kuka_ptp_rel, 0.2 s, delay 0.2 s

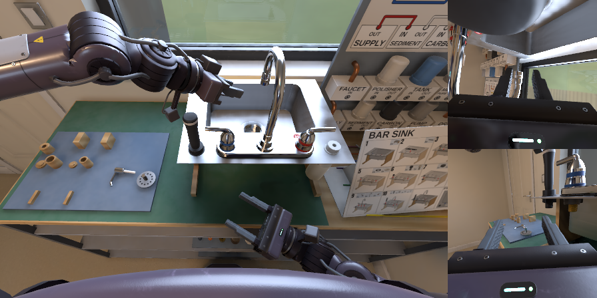R joints -32 59 -35 129 6 34 20, 290 -34 184, 46 86 19, 88 -47 0, 66. L joints 108 48 -97 117 -35 -3 -72, 534 -23 355, 47 -69 -55, 83 56 -1, 33. Torso joints 764. Base. Head 0 53. Camera 128 -1 647, 60 0 -80, 0 -100 0

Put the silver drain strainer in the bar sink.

L: PTP_REL {A1 2.00, A2 6.29, A3 0.59, A4 1.65, A5 -4.89, A6 5.56, A7 -2.82}
